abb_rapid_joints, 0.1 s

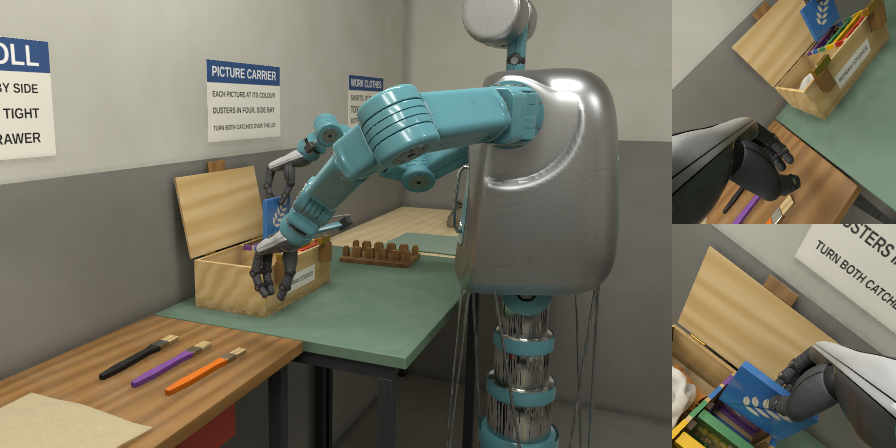R joints 58 19 -41 87 22 -82 47, 630 -137 222, 11 12 -99, 99 -13 10, 9, tips 15 35 124, 21 58 125, 4 59 125. L joints 96 69 -122 116 36 -32 60, 463 288 111, 6 -2 -100, -94 34 -7, 16, tips 15 -31 124, 21 -63 125, 4 -63 126. Torso joints 369. Base. Camera -2 1401 465, 29 -94 -18, -96 -29 1
T_ROB_R: MoveAbsJ [58.3,18.5,-40.6,86.6,21.8,-82.2,47.3], vmax, fine, tool0;
T_ROB_R: g_MoveTo 8.7;
T_ROB_R: Set_thumb [15.1,35.1,124.1];
T_ROB_R: Set_index [21.4,58.2,125.5];
T_ROB_R: Set_middle [4.1,59.4,125.4];
T_ROB_L: MoveAbsJ [95.8,68.6,-122.3,115.9,35.7,-31.5,59.6], vmax, fine, tool0;
T_ROB_L: g_MoveTo 16.4;
T_ROB_L: Set_thumb [14.7,-31.2,124.4];
T_ROB_L: Set_index [21.2,-62.6,125.4];
T_ROB_L: Set_middle [4.3,-62.6,125.5];
Set_torso [368.6];
Set_base [0.0,0.0,0.0];

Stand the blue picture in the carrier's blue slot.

T_ROB_R: MoveAbsJ [59.0,16.7,-41.1,84.3,20.8,-81.1,47.6], vmax, fine, tool0;
T_ROB_R: g_MoveTo 0.0;
T_ROB_R: Set_thumb [16.1,43.1,122.1];
T_ROB_R: Set_index [20.4,52.3,123.5];
T_ROB_R: Set_middle [4.2,58.0,124.9];
T_ROB_L: MoveAbsJ [95.8,68.6,-122.3,116.0,35.7,-31.5,59.6], vmax, fine, tool0;
T_ROB_L: g_MoveTo 16.6;
T_ROB_L: Set_thumb [14.7,-30.9,124.4];
T_ROB_L: Set_index [21.2,-62.8,125.4];
T_ROB_L: Set_middle [4.3,-62.4,125.7];
